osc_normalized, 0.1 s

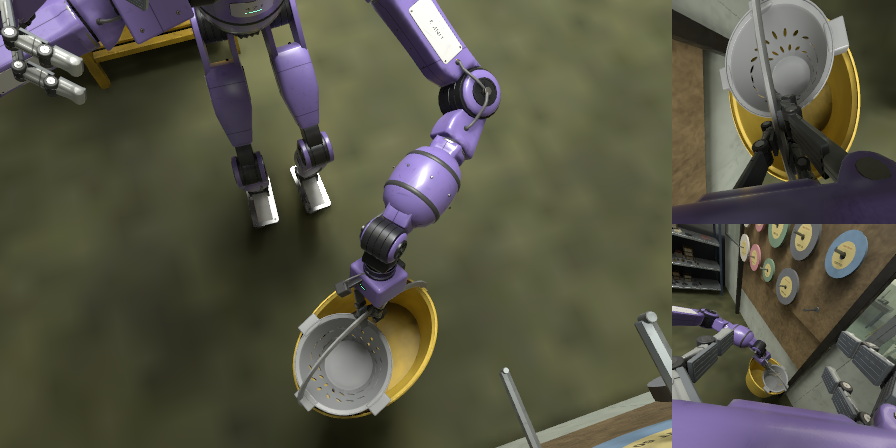R 398 -197 1379, 62 72 -32, 78 -61 13, 128. L 671 64 720, 34 -15 -93, -89 -36 -27, 0. Camera 874 -90 1872, -35 12 -93, 31 95 0

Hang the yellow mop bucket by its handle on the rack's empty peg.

[0.000, 0.000, 0.000, 0.000, 0.000, 0.000, -1.00, 0.043, 0.038, 0.142, 0.014, -0.011, -0.023, 1.00]
